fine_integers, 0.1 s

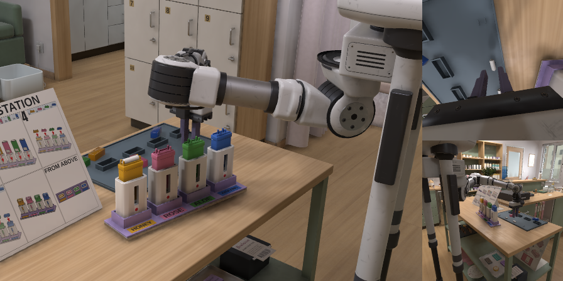R 668 -151 67, 0 0 -100, -98 22 0, 24. Base. Camera 18 1185 702, 37 -84 -39, -91 -42 5
66839,-15097,6664,-19634,24473,-33,2400,0,0,0

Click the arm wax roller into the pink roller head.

66873,-14991,5067,-19626,24483,-37,2400,1,5,-2
